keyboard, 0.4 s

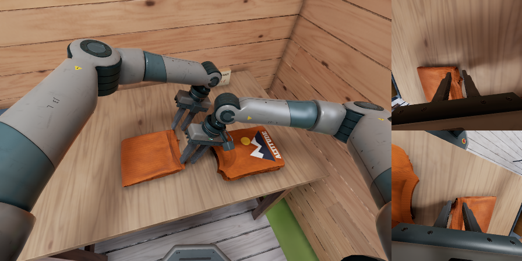R -29 588 335, -45 88 -13, -85 -47 -25, 33. L -74 587 494, -45 88 -13, 85 47 25, 33. Base. Camera 1440, 0 78 63, 100 0 0

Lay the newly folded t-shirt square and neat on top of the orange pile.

R> a3 r22 w1 i1 l4 z10 L> a2 r22 s3 i1 l5 z10
